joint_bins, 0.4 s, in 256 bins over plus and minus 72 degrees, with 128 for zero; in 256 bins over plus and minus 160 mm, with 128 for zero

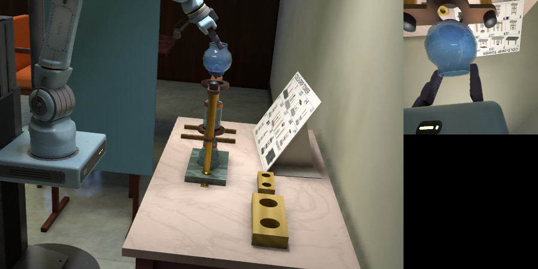R joints 21 6 26 93 -9 53 -27, 572 53 423, 57 16 -81, -27 96 0, 54. Torso joints 417. Camera 671 -1548 702, -7 94 -35, 99 10 7

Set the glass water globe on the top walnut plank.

128 128 128 130 128 125 129 161 128
